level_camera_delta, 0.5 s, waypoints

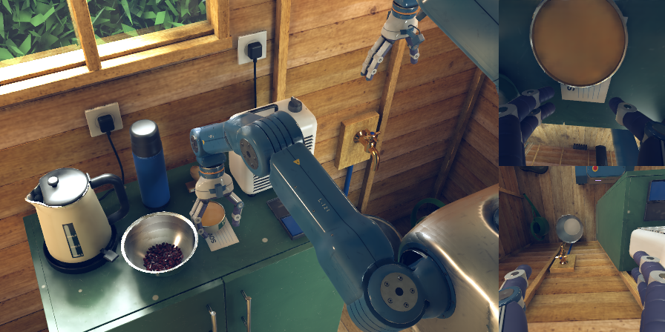R 366 759 1147, 0 100 1, -90 0 -44, 126, tips 0 -75 146, 12 74 147, -12 74 147. L -73 1033 842, 8 94 -32, 91 6 40, 70, tips 0 44 146, 12 -43 147, -12 -43 147. Camera 1077, 0 70 72, 100 0 0

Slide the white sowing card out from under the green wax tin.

R501500499 L502526494500501501501t500500500i500500500m500500500
